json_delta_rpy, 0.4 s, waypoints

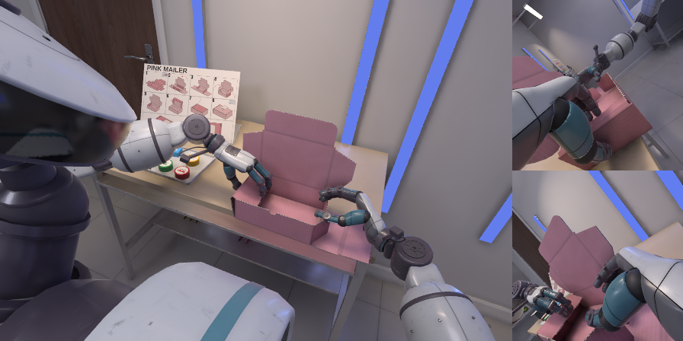R 707 -199 886, -3 98 -20, 97 7 21, 46, tips 22 24 153, 30 91 155, 6 91 155. L 711 23 859, 11 -38 -92, 6 93 -37, 57, tips 22 -17 153, 30 -94 154, 6 -94 154. Base. Camera 43 -250 1445, 76 30 -58, 39 -92 4

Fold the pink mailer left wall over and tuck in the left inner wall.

{"right": {"position": {"x": 0.2, "y": 1.5, "z": -8.9}, "rotation": {"roll": 0.3, "pitch": -0.4, "yaw": 0.5}, "grip": 0.42, "thumb": {"thumb_x": -10.9, "thumb_y": -4.0, "thumb_z": -1.0}, "index": {"index_x": 0.0, "index_y": 0.2, "index_z": -0.6}, "middle": {"middle_x": -1.0, "middle_y": -0.5, "middle_z": 0.0}}, "left": {"position": {"x": 1.5, "y": 0.2, "z": -8.1}, "rotation": {"roll": 7.7, "pitch": -3.0, "yaw": 1.1}, "grip": 0.32, "thumb": {"thumb_x": -1.2, "thumb_y": -8.6, "thumb_z": -0.1}, "index": {"index_x": 0.0, "index_y": 2.1, "index_z": 0.3}, "middle": {"middle_x": 0.0, "middle_y": -0.4, "middle_z": 0.0}}, "base": {"forward": 0.0, "left": -0.1, "turn_left": 0.0}}
